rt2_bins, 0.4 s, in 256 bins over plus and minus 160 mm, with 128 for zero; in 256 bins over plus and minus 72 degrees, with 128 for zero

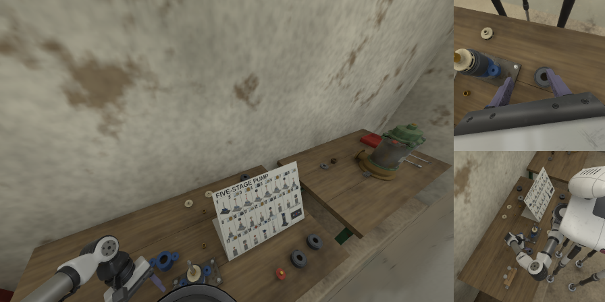R 422 132 93, -50 -29 -81, -49 87 0, 68. Base. Camera 247 -38 733, 71 -35 -61, -44 -90 0

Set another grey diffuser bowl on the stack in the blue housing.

0 115 144 114 128 128 128 77 128 128 128
